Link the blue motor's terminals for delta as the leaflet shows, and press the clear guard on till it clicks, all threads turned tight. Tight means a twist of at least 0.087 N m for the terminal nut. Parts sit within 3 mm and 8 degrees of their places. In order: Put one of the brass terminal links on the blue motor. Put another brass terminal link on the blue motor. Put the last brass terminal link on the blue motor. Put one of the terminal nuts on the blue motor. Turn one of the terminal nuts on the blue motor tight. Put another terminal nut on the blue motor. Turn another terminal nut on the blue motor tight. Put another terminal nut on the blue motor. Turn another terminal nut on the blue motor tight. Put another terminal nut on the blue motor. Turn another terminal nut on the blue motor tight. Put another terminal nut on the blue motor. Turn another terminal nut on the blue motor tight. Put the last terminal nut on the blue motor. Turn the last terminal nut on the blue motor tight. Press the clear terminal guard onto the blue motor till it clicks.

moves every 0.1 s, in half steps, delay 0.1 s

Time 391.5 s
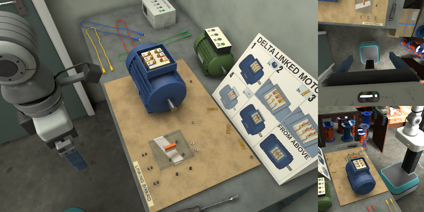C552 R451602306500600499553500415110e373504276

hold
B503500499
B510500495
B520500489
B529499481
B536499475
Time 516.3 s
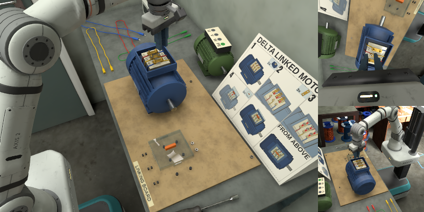C552 R499623405500600500431500428016e438561335

R570540435500488500500
R570550435500488500500
R570552437500488498500
R568552437500488498500
R568550437500490500500
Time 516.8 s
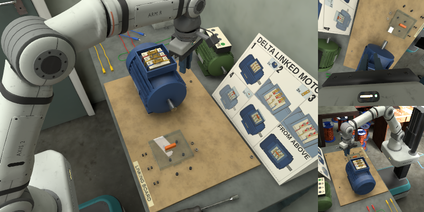C552 R516634389500600500439500421016e445562330

R568552437500490500500
R568552439500488498500
R568552437500488498500
R570552437500488498500
R570552437498488500500
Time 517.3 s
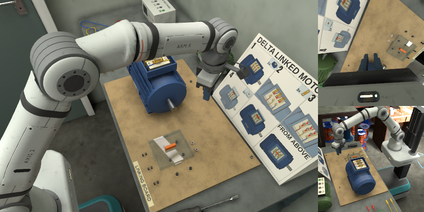C552 R537650370500600500449500414016e459569325

R568550437498488500500
R566552437500488498500
R566552437500490498500
R568552437500490498500
R568554437500488500500
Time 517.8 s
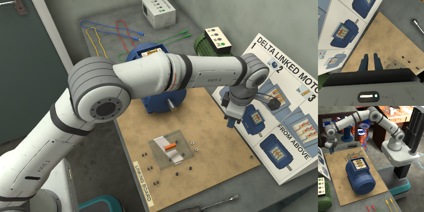C552 R553663354500600500457500410016e470578321

R562550441500488500500
R554546448500488498500
R543542459500490498500
R534538470500492498500
R525532478
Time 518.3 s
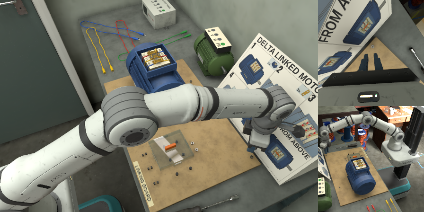C552 R569677340500600500468500405016e483593314

R513526487
R506516494
R502510498
hold
R500502500
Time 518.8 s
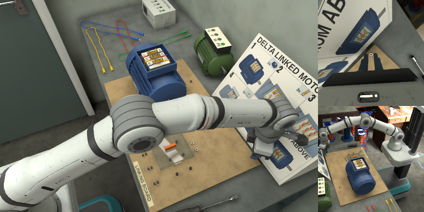C552 R571682338500600500468500405016e485596314

hold
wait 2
R500500500500500500504
R498504500500504500500
R498508500500508500500
R498510500500508500500
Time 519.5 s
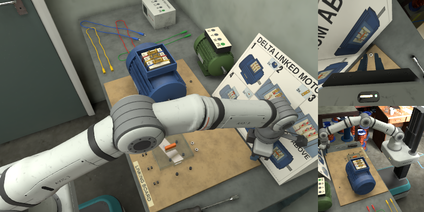C552 R571683338500600500466500406020e485597314

R498512498500506500500
R498512498500504500500
R498510500
R500508500
R500508500
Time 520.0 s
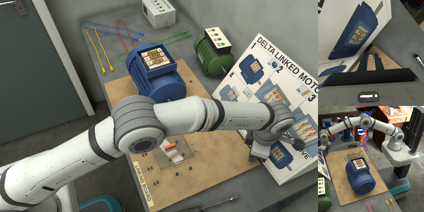C552 R570686338500600500463500407020e485597314

R500506500
R498506500
R498504500
R500504500
R500506500
R500500500
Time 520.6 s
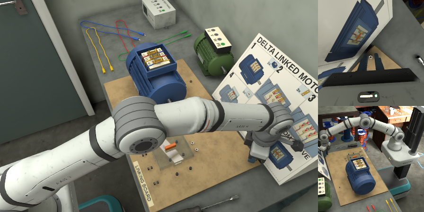C552 R570687338501600500463500407020e486598314

hold
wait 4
R500500500500500500480
hold
hold
hold
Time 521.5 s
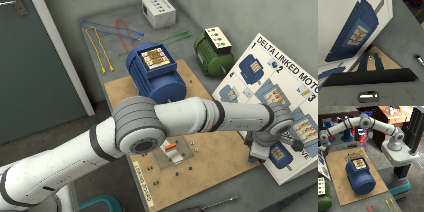C552 R570687338500600500463500407016e486598314

hold
hold
R500496500
R500486500
R498474500
R490464507500496500500
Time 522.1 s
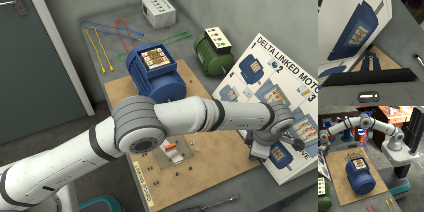C552 R570684338500600500463500407009e485597314

R479458516500486500500
R464452527500464500500
R454448535500444500500
R447450542500428500500
R443452546498416502500
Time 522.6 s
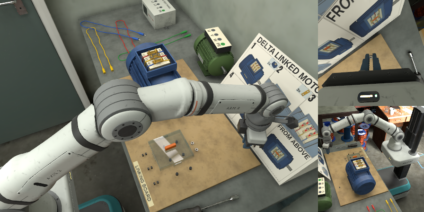C552 R562673345501600500494500400009e479587316

R441452546498412500500
R439454546500412500500
R437454547500412500500
R439454546500410500500
R441454546500410500500
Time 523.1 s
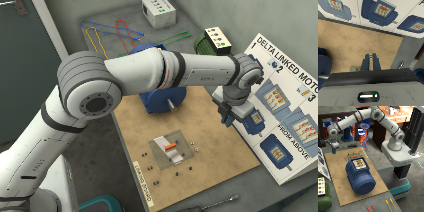C552 R546660358501600500571500429009e466574320

R441454546500412502500
R439454546498412500500
R439456546500412500500
R439454546500412500500
R441454546500410500500
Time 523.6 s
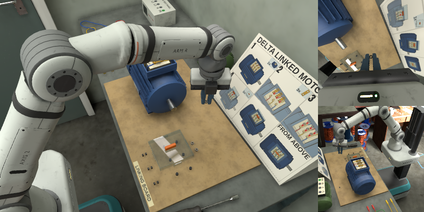C552 R528647372500600500599500514009e452563323

R439454548500410500500
R439454546500412500500
R441456546500412500500
R441456546500412500500
R439454546500412500500
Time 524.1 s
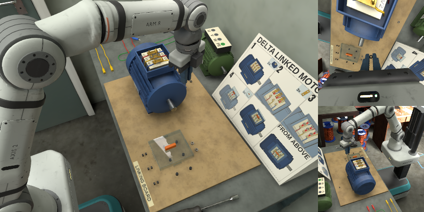C552 R511634385500600500555500584009e442558326

R439454546500410500500
R439456548500410500500
R439462548500412500500
R441474544500414500500
R449488540500422500500
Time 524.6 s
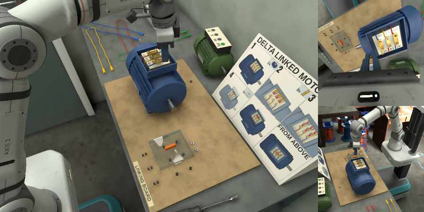C552 R496624397500600500482500598009e435556328

R462510531500442502500
R475526520500462502500
R489528509502482500500
R496522502
R500512500500500500500
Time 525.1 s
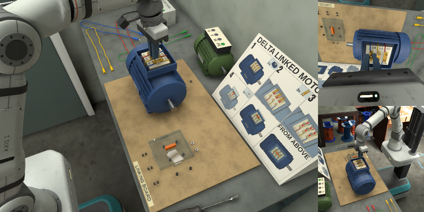C552 R489628403500600500445500583009e432556331

R500508500
hold
hold
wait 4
R500504500
R498506500
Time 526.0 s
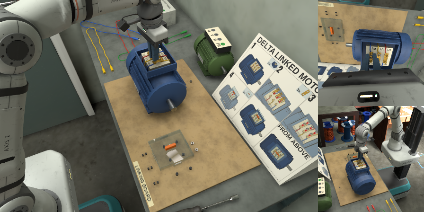C552 R489630403500600500445500583009e432556331

R498508500
R500508502
R500508502
R500508500
hold
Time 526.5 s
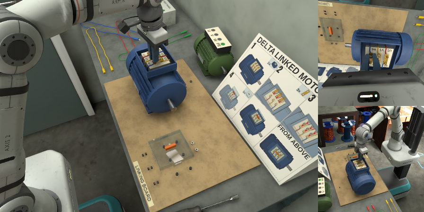C552 R489632403500600500445500583009e432557331

R500504498
R500504498
R500500500
R500500498
hold
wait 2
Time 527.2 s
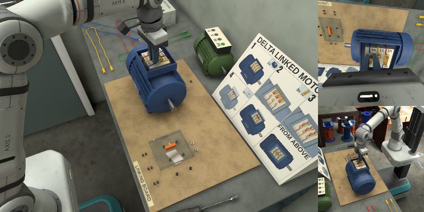C552 R489632403500600500445500583009e432557331

hold
R500500498500548500500
R500500498500598500500
R500500498500616502500
R500500498500618502500
R500500498500618502500
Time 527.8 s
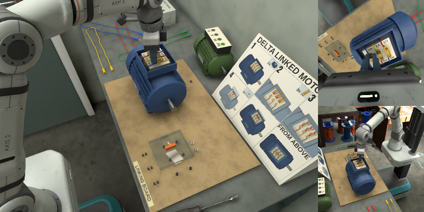C552 R489633403500600501521500598009e432556331

R500500496498616500500
R500500496498616502500
R500500496500618502500
R500500496498618502500
R500500496498618502500
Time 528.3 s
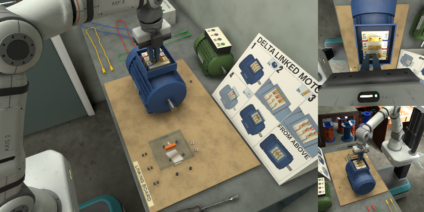C552 R489633403500600501597500525009e432556331

R500500496498616502500
R500500496498616502500
R498500496500618502500
R498500496500618502500
R498500496498618502500
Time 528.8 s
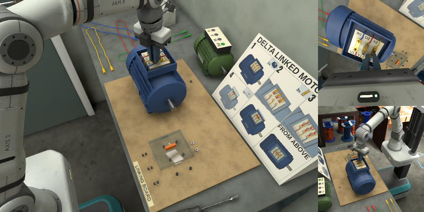C552 R489633403500600501574500433009e432556331

R498500496498618502500
R498500496500616502500
R498500496500616502500
R498500498500618502500
R498500498500618502500
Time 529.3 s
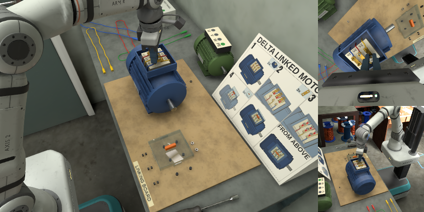C552 R489633403500600500474500403009e432556331

R498500498500616502500
R498500498500616502500
R498500498500618502500
R498500498500616502500
R498500498500616502500
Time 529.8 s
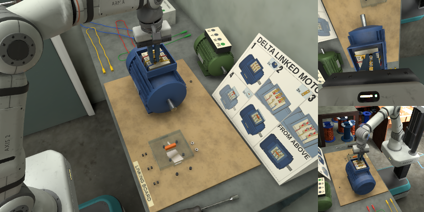C552 R489633403500600500402501480009e432556331

R498500498500608502500
R498500498500568502500
hold
R500500498500504500500
hold
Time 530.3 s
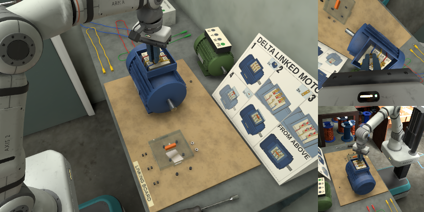C552 R489633403500600500409500541009e432556331

hold
R500500498498500500510
R500500498498500500505
hold
hold
R498500500500492500500
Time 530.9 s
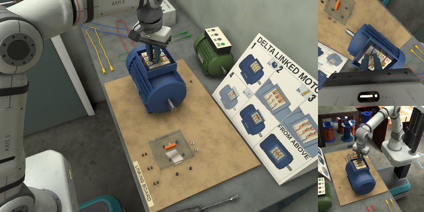C552 R489633403500600500409500542014e432557331

R498500500500452500500
R500498500500408500500
R500498500500388500500
R500500500500386500500
R500500500500386500500
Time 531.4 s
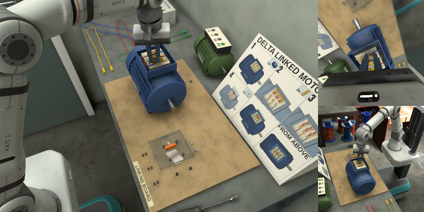C552 R489633403500600500403500475014e432557331

R500498500500384500500
R500498500500384500500
R500500500500386498500
R500500500500386498500
R500498500500384500500
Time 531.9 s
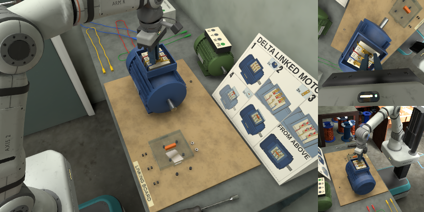C552 R489633403500600500478500403014e432557331

R500498500500384500500
R500500500500386500500
R498500500500386500500
R500500500500386498500
R500500498500386498500
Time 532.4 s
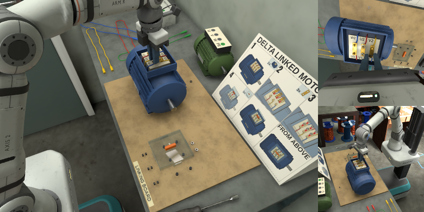C552 R489633403500600500576500435014e432557331

R500498498500384500500
R500500500500384500500
R500500500500386498500
R500500500500386498500
R500498500500384500500
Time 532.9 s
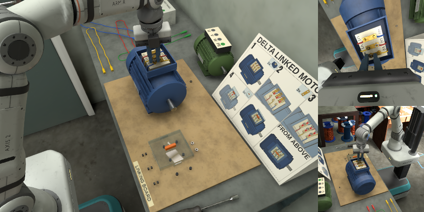C552 R489633403500600500593500538014e432556331

R500500500500384500500
R500500500500386498500
R500498500500386498500
R500498500500392500500
R500500500500434500500
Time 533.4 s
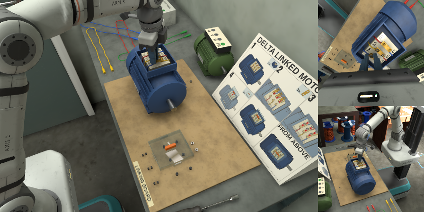C552 R489632403500600500510500600014e432557332

R500500500502478500500
hold
R500498498500500500500
R500500498500500500486
hold
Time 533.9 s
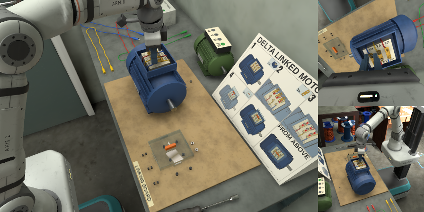C552 R489632403500600500490500600014e432557331

R500500500
hold
R500500498498508500500
R500500498498548500500
R500500498500592500500
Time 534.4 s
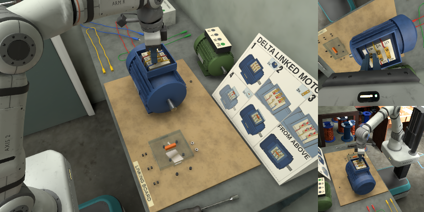C552 R489632403500600500497500600009e432557331

R500500498500612500500
R500500498500616502500
R500500496500616502500
R500500496498616502500
R500500496498616502500
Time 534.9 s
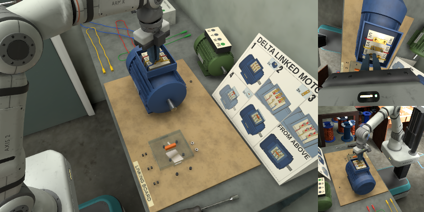C552 R489633403500600501579499561009e432556331

R500500496500616502500
R500500496500614502500
R498500496498614502500
R498500496498616502500
R498500496500616502500
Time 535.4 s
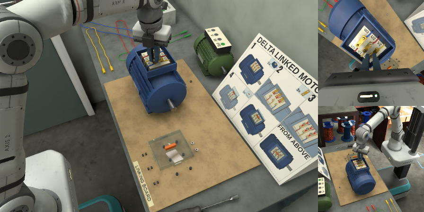C552 R489633403500600500591500458009e432556331

R498500496500616502500
R498500496500616502500
R498500496500616504500
R498500496500616504500
R498500498500616502500
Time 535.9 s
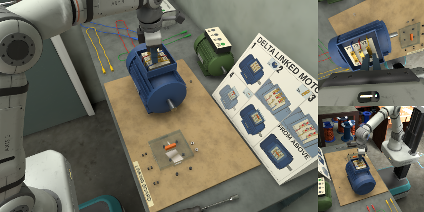C552 R489633403501600500504500400009e432556331

R498500498498616502500
R498500498500616502500
R498500498500616502500
R498500498500614502500
R498500498500614502500
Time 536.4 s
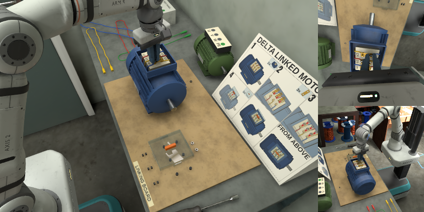C552 R489633403500600500413500450009e432557331

R498500498500616502500
R498500498500608502500
R498500498500566502500
R500500498498522500500
R500500498498504500500
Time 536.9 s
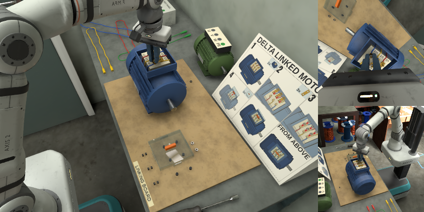C552 R489633403500600500409500542009e432557331

hold
hold
R500500498500498500510
R500500498500498500505
hold
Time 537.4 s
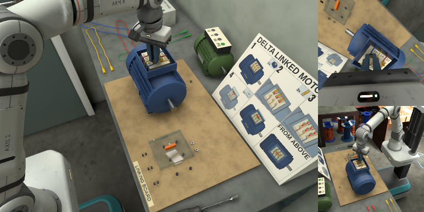C552 R489633403500600500409500542010e432557331

R498500500500500500500
hold
hold
R500498500500492500500
R500498500500452500500
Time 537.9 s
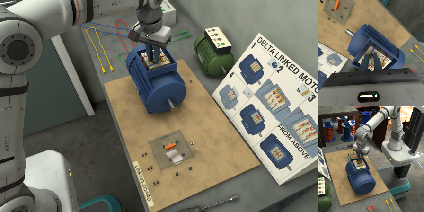C552 R489633403500600500409500541014e432556331

R500500500500408500500
R500500500500388500500
R500500500500386498500
R500500500500386498500
R500498500500384500500
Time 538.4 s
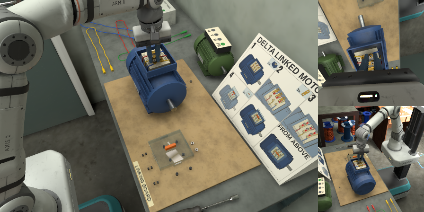C552 R489633403500600500411500455014e432556331

R500500500500384500500
R500500498500386500500
R500498500500386498500
R500498500500386498500
R498498500500384500500
